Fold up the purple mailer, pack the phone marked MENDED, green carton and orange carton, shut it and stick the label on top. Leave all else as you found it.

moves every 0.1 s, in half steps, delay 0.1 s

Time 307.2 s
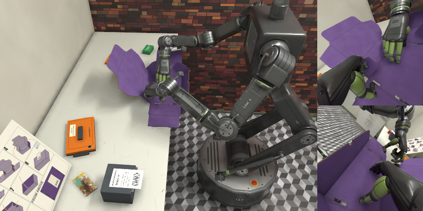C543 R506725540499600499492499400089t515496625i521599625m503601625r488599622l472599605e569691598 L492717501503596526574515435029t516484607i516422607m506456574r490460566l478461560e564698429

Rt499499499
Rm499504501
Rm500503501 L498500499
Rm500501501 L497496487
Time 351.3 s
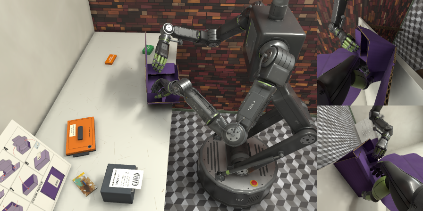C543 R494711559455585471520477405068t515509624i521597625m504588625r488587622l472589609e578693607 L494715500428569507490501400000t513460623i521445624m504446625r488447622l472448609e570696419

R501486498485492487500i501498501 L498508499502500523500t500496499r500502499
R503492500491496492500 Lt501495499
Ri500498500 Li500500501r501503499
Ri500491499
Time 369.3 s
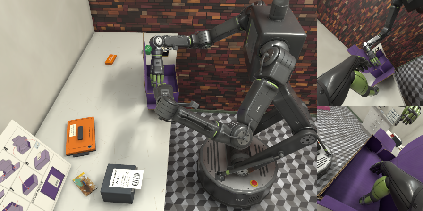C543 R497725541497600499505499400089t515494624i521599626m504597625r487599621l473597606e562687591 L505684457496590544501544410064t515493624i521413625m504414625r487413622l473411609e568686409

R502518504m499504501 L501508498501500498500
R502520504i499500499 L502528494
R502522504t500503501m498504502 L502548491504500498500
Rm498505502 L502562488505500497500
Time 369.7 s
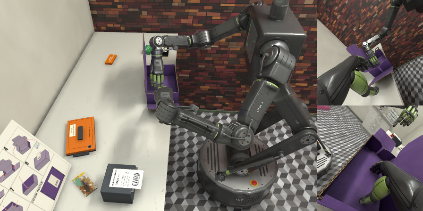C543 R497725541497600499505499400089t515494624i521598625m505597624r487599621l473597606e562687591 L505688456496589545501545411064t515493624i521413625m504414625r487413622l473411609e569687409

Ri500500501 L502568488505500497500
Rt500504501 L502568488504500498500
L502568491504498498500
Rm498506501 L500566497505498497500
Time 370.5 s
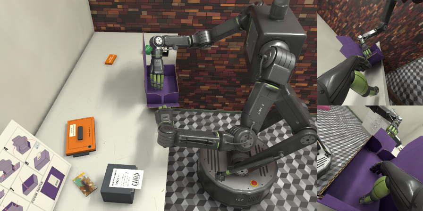C543 R497725541497600499505499400088t515495624i521598626m504597625r487599621l473597606e562687591 L506715460499585552503552415064t515493624i521413625m504414625r487413622l473411609e576697416

R503524503m497507501 L497466553512500502500
L496458551516500500500
Rt500504500m497507500 L497458553518500500500
Rm497508500 L496462557518500500500
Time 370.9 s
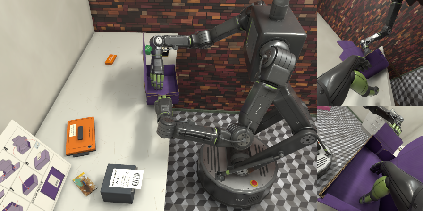C543 R497725541496600499505499400088t515495625i521598626m504598626r487599621l473597606e562687591 L505708470498580560503560420064t515493624i521413625m504414625r487413622l473411609e575699419

L497470560517500501500
L497480563517500501500
R502522501503502497500m499505501 L497486563517500501500
Rm500503501 L498490556516500500500
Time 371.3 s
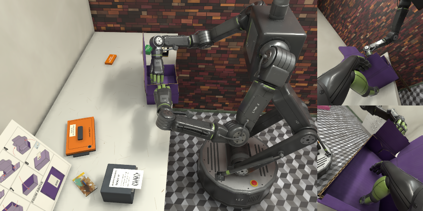C543 R497725541497600499504499400091t515494624i521598626m502603625r487599621l473597606e562687591 L505702485498571571503571430064t515493624i521413625m504414625r487413622l473411609e573703428

R503522503t500505501m500501501 L499492538510500501500
Ri501500499m500499501 L500496518
hold
Rm500498501
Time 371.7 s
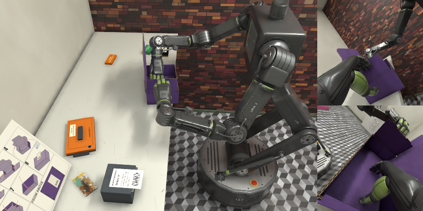C543 R497725541497600499504499400092t515494624i521598625m503603625r487599621l473598606e562687591 L504701490498567574502574433064t515493624i521414625m504414625r487413622l473411609e573705431

Rm501497501
Rt499506502i499500501m501496502
R505524504m501495502
Rt499507502m501494502 L499502502
Rt499505501m501498501
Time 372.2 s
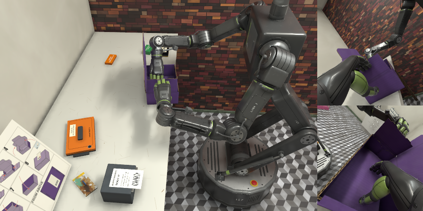C543 R497725541497600499504499400092t516494624i521599626m503603625r487599621l473597606e562687591 L504701490498567574502574433064t515493624i521414625m504414625r487413622l473411609e573705431

Rt499508501i500497500 L499500502i499499500
Rt500513502i500494501m501496501
Rt500518502i500492501m501495501
Rt500516502i500494501 L499498504
Rt500515502 L492494522500500506500
Rt500513502i500495501m500496501 L487490541498498514500
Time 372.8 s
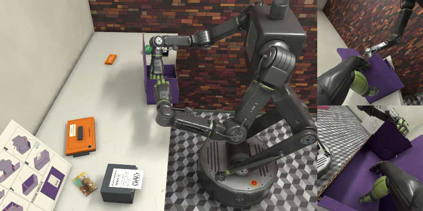C543 R496725541497600499504499400089t516496625i521596626m504603625r487599621l473598606e562687591 L504701490498567574502574433064t515493624i520414625m504414625r487413622l473411609e573705432

Rt500511501 L483496551491498524500i501499500
Rt500510501i500497500 L483506551482498527500
Rt500509501 L484512541477494525500
L486512530472492521500i500498500
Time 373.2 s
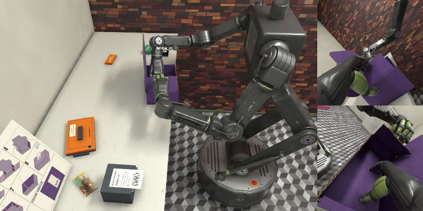C543 R497725541497600500504500400087t515497625i520596626m503602625r487599621l473598606e562687590 L501701500487571570492569428064t515493624i521414625m504414625r487413622l473411609e570705436

Rt500508501i500498501 L490516521470492520500
Rt500506501 L491518516470492520500
Rt500505500i501500500m501497500 L491520514470490520500
Rt500505501 L494520510472488521500i499501501
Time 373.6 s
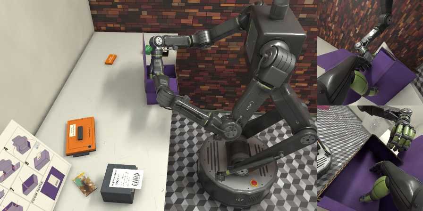C543 R497724541497600500504500400086t515498625i520595626m503603625r487599621l473598606e562687590 L498705504471580552487551415065t515493624i521412625m504414625r487413622l473411609e569704435

Rt500506501i501499500m501497500 L495522506472488521500
Rt500505501i500499500 L496522502474488522500i499502500
Rt500503500i501500500 L497520500474486522500i500503500
Rt500502500i501501500 L498518499475486521500i500504500
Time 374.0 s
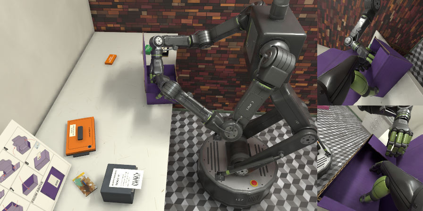C543 R497725541497600500504500400086t515498625i520595626m504602625r487599621l473598606e562686590 L496710504452583529489527404066t515493624i520411626m504414625r487413622l473411609e572705433

Rt500501500 L497516497479486519500
L498514496483488517500i501504500
Rt499500500i501502500 L498508499491494511500
Li501504500
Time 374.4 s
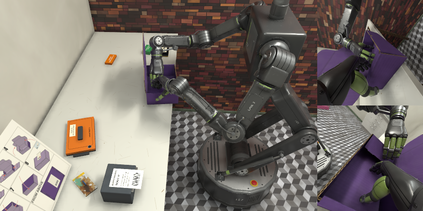C543 R497725541497600500504500400086t515497625i520595626m504601625r487599621l473598606e562686590 L495713503439578513495512401065t515493624i521412626m504414625r487413622l473411609e575706433

Rt500499500 Li500504500
Rm500499500 Li500504500
L498502499497498500500t500499500i500502500r500504500l500504500
L498510499489492509500t500494500i500503500m500502500r500505500l500506500
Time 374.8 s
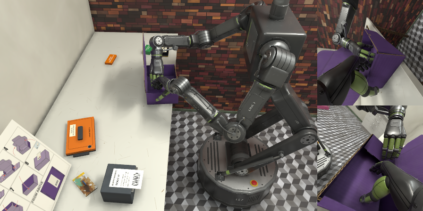C543 R497725541497600500504500400086t515497625i520595626m504601625r487599621l473598606e562686590 L495713503439578512495512401065t515493624i521413625m504414625r487413622l473411609e575706433

L498518499483488517500t501491500i500504500r500505500
L498518499483488517500i500505500m500503500r500503500
L500518500485488511500t500494500i500506500m500503500r500503500l500502500
L500516500486488504500t500495500i500506500m500504500r500504500l500503500
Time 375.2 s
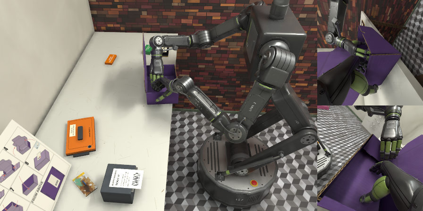C543 R497725541497600500504500400086t515497625i520595626m504601625r487599621l473598606e562686590 L495715502431572501501503400056t515486624i521414625m504416625r487418622l473417609e578708434

L502512501487488500500t500496500i500506500m500504500r500504500l500504500
L502508501487488500500t500496500i500505500m500504500r500504500l500504500
Rt500498500 L501508498487492500500t500496499i500505500m500504500r500504500l500504500
L497510495484504500500t500496499i500505500m500504500r500504500l500504500
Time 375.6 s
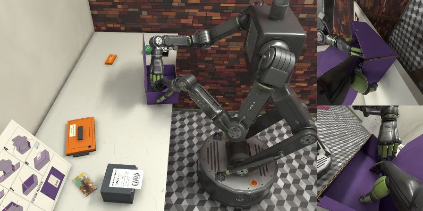C543 R497725541497600500504500400086t515497625i520595626m504601625r487599621l473598606e562686590 L495718502430571488511493401046t516481624i521420625m504420625r487423622l473421609e579710438

L495512491481514497500t500496499i500505500r500504500
Rt500499500 L495508493481512497500t500497500i500505500m500503500r500503500l500503500
Rt500501500m500499501 L497502500486506498500t500497500m500503500r500503500l500503500
Ri501502500 L499500502490500499500t500496500i501504500
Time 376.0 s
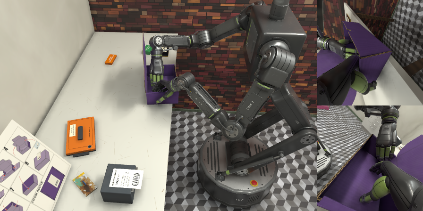C543 R497725541497600500504500400086t515497625i520595626m504601625r487599621l473598606e562686590 L494720501430569483505481402037t516476623i520424625m504424625r487427622l473425609e575708437

Ri501501500m500498500 Lt500495500i501506500m500503500r500503500l500503500
Lt500494499i500507499m500503499
Rt500502500 Lt500494499i500509499m500504499r500503500l500503500
L500500500t500494499i500510499m500504500
